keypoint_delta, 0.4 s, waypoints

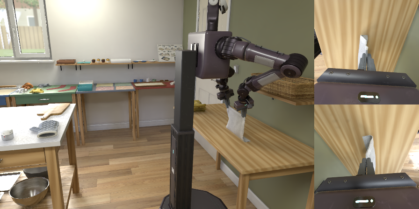R 567 475 1443, 22 90 38, -96 28 -9, 2. L 526 473 1649, 31 95 6, 93 -31 19, 3. Base. Camera 676, 0 27 96, 100 0 0

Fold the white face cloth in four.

R460533491488505499496501500 L460534496485506492493502494 B500500500
